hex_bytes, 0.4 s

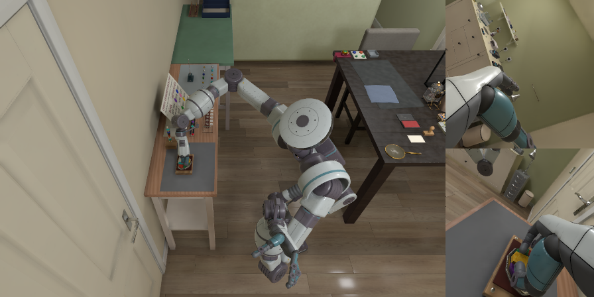R -229 1394 1103, 0 100 -3, 4 -3 -100, 10, tips 24 36 133, 27 77 135, 9 56 79. L 165 1015 343, -59 -17 -79, -78 -11 61, 119, tips 21 13 152, 30 -130 154, 6 -130 154. Base. Camera 1434, 0 76 65, 100 1 0

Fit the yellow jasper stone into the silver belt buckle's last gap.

80D804816800800800FFF800800800800800800800800800800800800800800800000800800800800800800800800800800800800
